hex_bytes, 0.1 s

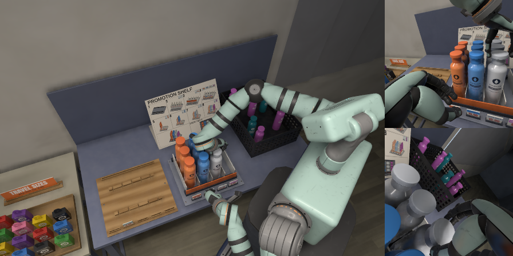R 107 1117 732, 0 100 -1, 82 0 57, 47, tips 13 9 104, 20 69 105, 5 69 105. L 89 1123 520, 28 82 51, 88 -1 -47, 13, tips 13 -27 104, 20 -52 106, 6 -52 105. Base. Camera 1348, -1 79 62, 100 1 0

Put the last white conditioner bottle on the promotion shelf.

8008008008008008006257FF823801800800800800800800800800800800800800D89800800800800800800800800800800800800
